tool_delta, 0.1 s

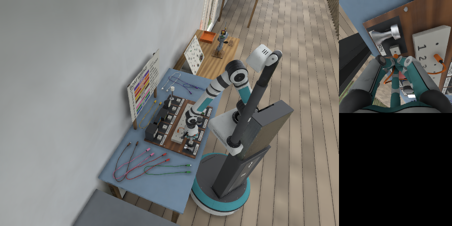R 214 1293 888, 11 99 3, 6 -4 100, 0, tips 0 -7 144, 5 -1 143, 3 7 144, -6 8 146, -8 -6 145. Base. Camera 2196, 3 76 65, 100 -4 0

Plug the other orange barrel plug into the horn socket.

R497499510500500500519t500518487i475507479m485476478r517475476l528512476
